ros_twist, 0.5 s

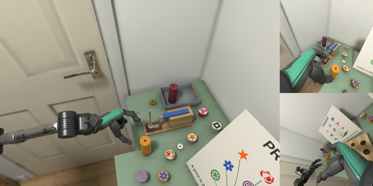R 440 -46 242, -13 99 10, 95 15 -26, 96, tips 15 -12 123, 21 106 124, 4 106 125, -13 107 122, -28 104 102. L 468 295 136, 54 -35 -77, -55 -83 -1, 58, tips 15 -11 125, 24 -83 125, 7 -83 125, -10 -40 66, -21 -39 60. Base. Camera 473 -11 691, 7 65 -76, 98 -19 -7

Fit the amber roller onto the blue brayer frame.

right_twist: {linear: {x: 0.000, y: 0.000, z: 0.000}, angular: {x: 0.00, y: 0.00, z: 0.00}}
right_gripper: {position: 0.096}
right_thumb: {thumb_x: 0.000, thumb_y: 0.000, thumb_z: 0.000}
right_index: {index_x: 0.000, index_y: 0.000, index_z: 0.000}
right_middle: {middle_x: 0.000, middle_y: 0.000, middle_z: 0.000}
right_ring: {ring_x: 0.000, ring_y: 0.000, ring_z: 0.000}
right_little: {little_x: 0.000, little_y: 0.000, little_z: 0.000}
left_twist: {linear: {x: 0.002, y: -0.006, z: -0.015}, angular: {x: 0.01, y: -0.01, z: -0.02}}
left_gripper: {position: 0.058}
left_thumb: {thumb_x: 0.000, thumb_y: 0.000, thumb_z: 0.000}
left_index: {index_x: 0.000, index_y: 0.000, index_z: 0.000}
left_middle: {middle_x: 0.000, middle_y: 0.000, middle_z: 0.000}
left_ring: {ring_x: 0.000, ring_y: 0.000, ring_z: 0.000}
left_little: {little_x: 0.000, little_y: 0.000, little_z: 0.000}
cmd_vel: {linear: {x: 0.000, y: 0.000}, angular: {z: 0.000}}
